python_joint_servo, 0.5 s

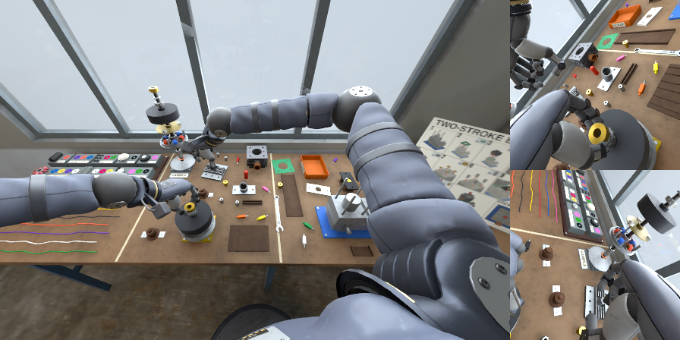R joints 99 31 -104 95 72 -51 44, 601 -49 972, 0 0 -100, 87 49 0, 22, tips 17 21 107, 17 73 108, 6 43 74, -10 40 66, -21 39 60. L joints 111 34 -126 115 71 -26 41, 480 35 929, -1 -4 -100, -59 81 -3, 24, tips 16 -27 124, 24 -66 126, 6 -66 125, -10 -43 56, -22 -42 50. Torso joints 674. Base. Head -24 45. Camera 124 -33 1388, 65 -29 -71, -41 -91 0
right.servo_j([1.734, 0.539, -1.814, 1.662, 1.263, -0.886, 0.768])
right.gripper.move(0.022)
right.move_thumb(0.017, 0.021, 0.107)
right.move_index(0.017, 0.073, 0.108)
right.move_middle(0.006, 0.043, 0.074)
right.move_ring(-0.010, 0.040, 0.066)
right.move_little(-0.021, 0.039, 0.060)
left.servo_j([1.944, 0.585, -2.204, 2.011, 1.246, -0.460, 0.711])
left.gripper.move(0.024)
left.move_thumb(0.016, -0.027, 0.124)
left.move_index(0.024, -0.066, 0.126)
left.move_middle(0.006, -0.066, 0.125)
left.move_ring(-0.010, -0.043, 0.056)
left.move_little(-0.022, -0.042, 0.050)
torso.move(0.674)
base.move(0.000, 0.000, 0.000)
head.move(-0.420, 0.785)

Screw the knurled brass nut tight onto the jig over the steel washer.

right.servo_j([1.735, 0.540, -1.813, 1.663, 1.264, -0.886, 0.766])
right.move_thumb(0.017, 0.021, 0.106)
left.servo_j([1.730, 0.648, -1.947, 1.837, 1.886, -0.628, -0.352])
left.gripper.move(0.009)
left.move_thumb(0.018, -0.045, 0.119)
left.move_index(0.023, -0.056, 0.123)
left.move_middle(0.006, -0.058, 0.122)
left.move_ring(-0.010, -0.043, 0.055)
